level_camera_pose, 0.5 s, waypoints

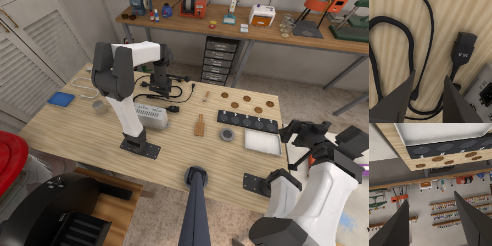R 443 502 252, 8 45 89, -100 2 8, 75. L -86 556 517, -11 99 2, -14 0 -99, 48. Camera 629, 0 86 51, 100 0 0
R611625313508545589400502508075 L478639379489599502486500401048

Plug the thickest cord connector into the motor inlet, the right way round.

L482647366491600502491501400048
